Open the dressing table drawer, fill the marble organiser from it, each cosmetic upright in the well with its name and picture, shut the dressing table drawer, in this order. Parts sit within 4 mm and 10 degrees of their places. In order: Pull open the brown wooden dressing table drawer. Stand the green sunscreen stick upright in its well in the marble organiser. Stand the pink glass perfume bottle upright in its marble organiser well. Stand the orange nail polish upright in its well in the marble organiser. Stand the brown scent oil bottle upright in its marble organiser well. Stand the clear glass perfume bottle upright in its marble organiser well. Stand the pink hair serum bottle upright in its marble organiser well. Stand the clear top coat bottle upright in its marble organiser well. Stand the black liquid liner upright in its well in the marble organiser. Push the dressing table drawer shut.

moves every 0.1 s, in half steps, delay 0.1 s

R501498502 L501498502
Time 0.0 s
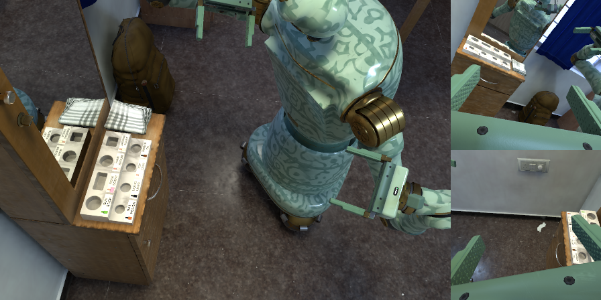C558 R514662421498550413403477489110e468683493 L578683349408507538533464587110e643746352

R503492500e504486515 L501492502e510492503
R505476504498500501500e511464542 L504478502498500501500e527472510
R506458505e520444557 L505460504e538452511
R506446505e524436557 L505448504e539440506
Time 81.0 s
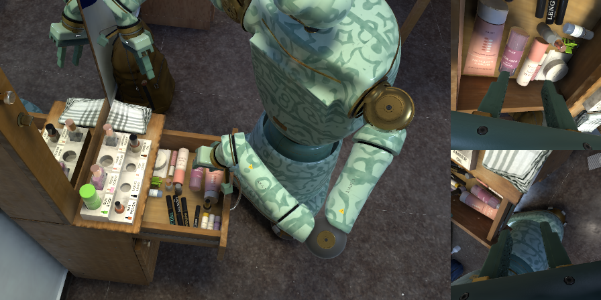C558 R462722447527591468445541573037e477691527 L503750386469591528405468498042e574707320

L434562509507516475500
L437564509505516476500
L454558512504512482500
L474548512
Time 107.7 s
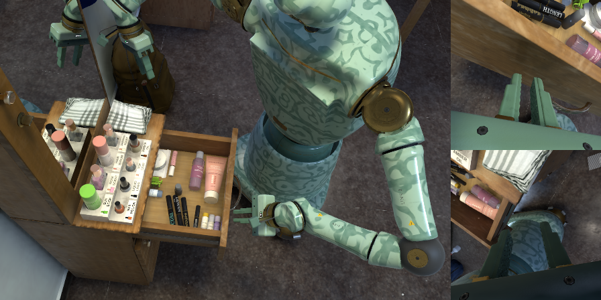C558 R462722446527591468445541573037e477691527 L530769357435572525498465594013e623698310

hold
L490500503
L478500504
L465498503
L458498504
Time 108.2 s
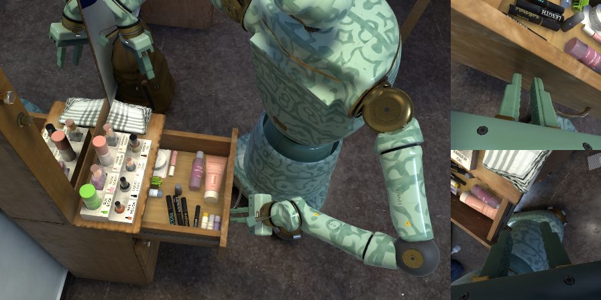C558 R462722447527591468445541573037e477691527 L527769357435572525498465594013e620699310

L444498504
L436498505
L430498507
L430498507
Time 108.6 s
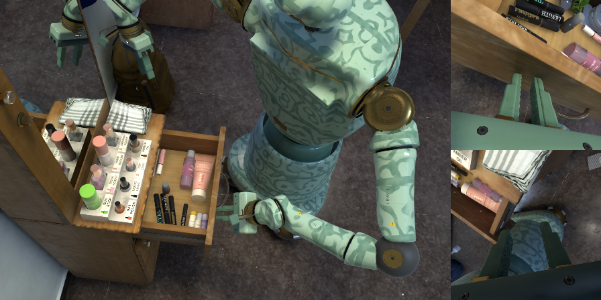C558 R462722447527591468445541573037e477691527 L516769359436572525498465594013e610701309

L429498508
L429498508
L428498506
L429496508
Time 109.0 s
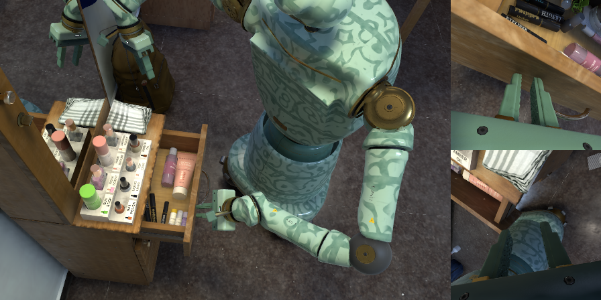C558 R462722446527591468445541573037e477691527 L501769360436572525498466594013e596702311

L429496508
L429496508
L428496506
L429498508
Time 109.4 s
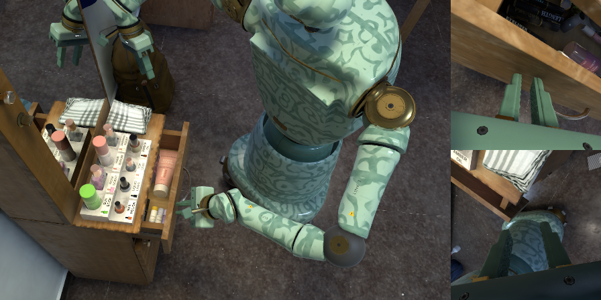C558 R462722446527591468445541573037e477691527 L486769362436572525498466594013e582702314

L432498506
L438498506
L445498506
L454498505
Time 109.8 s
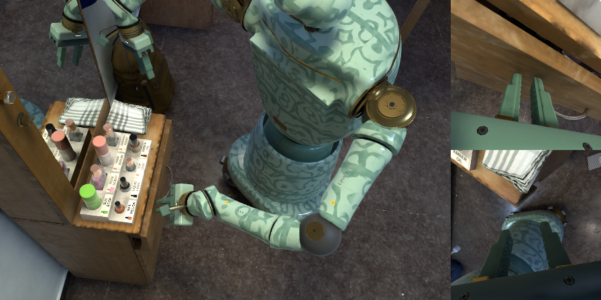C558 R462722447527591468445541573037e477691527 L472769363436572525498466594013e569699319

L465498503
L475498503
L487496502
hold
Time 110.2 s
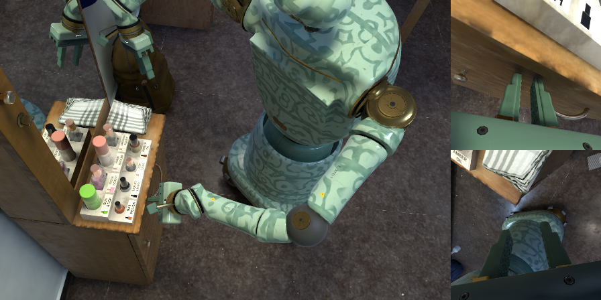C558 R462722447527591468445541573037e477691527 L466769364436572525498466594013e561698324

L499498498
hold
hold
hold
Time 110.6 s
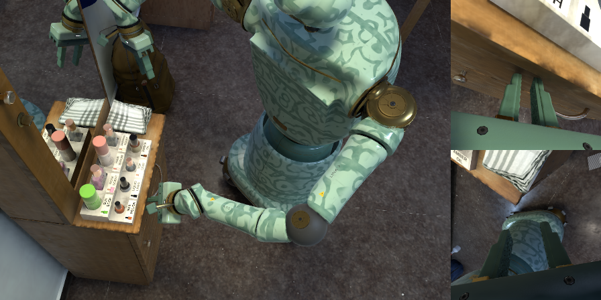C558 R462722447527591468445541573037e477691527 L466769364436572525498466594013e561697324

hold
hold
hold
hold
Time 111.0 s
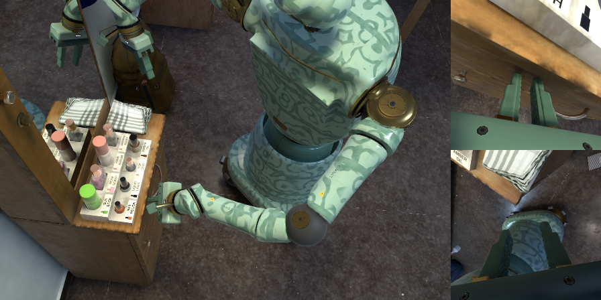C558 R462722447527591468445541573037e477691527 L466769364436572525498466594014e561697324

hold
L520496497
L544490495500498500540
L564478492500498500540
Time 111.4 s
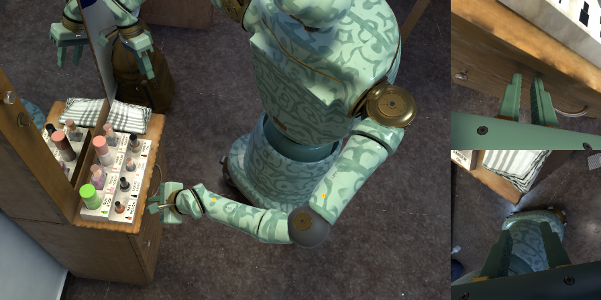C558 R461722447527591468445541573037e477691527 L468768364436572525498466594016e562697323

L572466494500500500529
L574460492
L570460493
L554468495
